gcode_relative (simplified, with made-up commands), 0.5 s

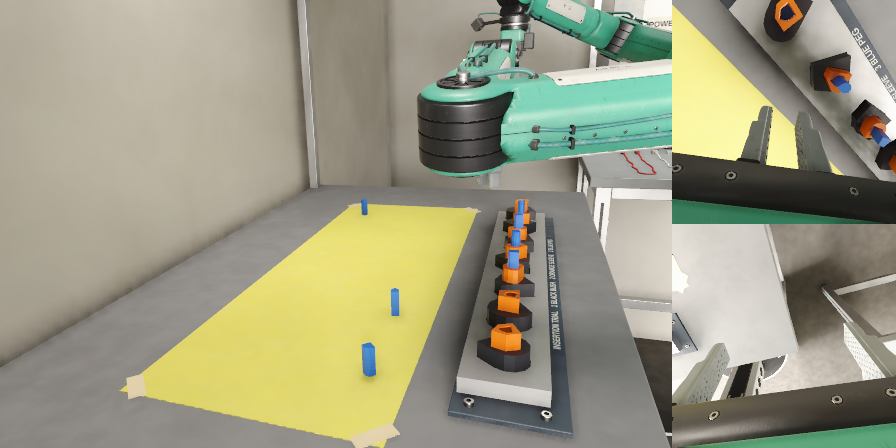R 480 -346 267, 0 0 -100, 0 -100 0, 110. L 463 60 114, 0 1 -100, -69 73 0, 23. Base. Camera 309 1012 326, 43 -86 -29, -90 -43 -5

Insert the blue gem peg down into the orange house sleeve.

T1 G91 G1 X0.4 Y0.0 Z-0.2
T2 G91 G1 X126.0 Y-36.4 Z-16.8 A0.0 B0.3 C-12.1 S28.8
